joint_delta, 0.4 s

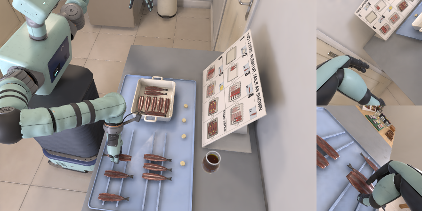R joints 132 78 -120 110 -133 116 -81, 516 -360 60, 1 0 -100, 6 -100 0, 12, tips 13 22 104, 13 56 105, 5 36 59. L joints 91 112 -38 126 131 -97 75, 434 322 225, 0 0 -100, -100 0 0, 81, tips 13 10 103, 18 -89 104, 3 -90 105. Torso joints 139. Base. Camera 725 -654 827, -12 58 -81, 98 20 0

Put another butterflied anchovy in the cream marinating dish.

R506341537431540560529488t500502500i500497499m500500500 B500500500
